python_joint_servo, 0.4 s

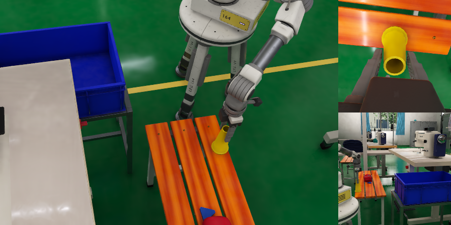R joints -62 73 -59 81 66 64 37, 525 274 548, 0 0 -100, -73 -69 0, 40. Torso joints 23. Camera 1301 380 1667, -54 -23 -81, -49 87 8
arm.servo_j([-1.076, 1.272, -1.036, 1.418, 1.153, 1.120, 0.653])
arm.gripper.move(0.040)
torso.move(0.023)

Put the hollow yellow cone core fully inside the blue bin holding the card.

arm.servo_j([-1.083, 1.239, -1.052, 1.427, 1.128, 1.140, 0.658])
arm.gripper.move(0.038)
